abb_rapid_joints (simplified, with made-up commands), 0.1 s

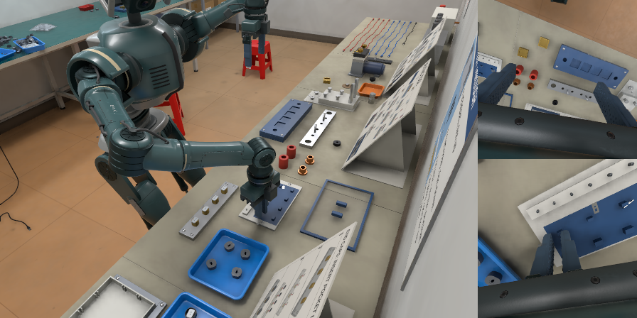R joints 84 40 -102 87 -92 72 -113, 508 -209 29, 1 4 -100, 34 94 4, 12. L joints 118 48 -86 118 119 -103 74, 344 172 322, 0 0 -100, 0 100 0, 110. Torso joints 374. Base. Camera 740 -846 725, -33 73 -60, 92 40 -3
T_ROB_R: MoveAbsJ [84.4,40.4,-102.3,86.8,-92.2,72.2,-113.2], v10, fine, tool0;
T_ROB_R: g_MoveTo 11.9;
T_ROB_L: MoveAbsJ [117.8,48.0,-85.7,117.6,118.7,-102.7,73.7], v10, fine, tool0;
T_ROB_L: g_MoveTo 110.0;
Set_torso [374.0];
Set_base [0.0,0.0,0.0];

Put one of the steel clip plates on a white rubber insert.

T_ROB_R: MoveAbsJ [84.5,41.3,-101.8,86.9,-92.5,73.0,-97.5], v50, fine, tool0;
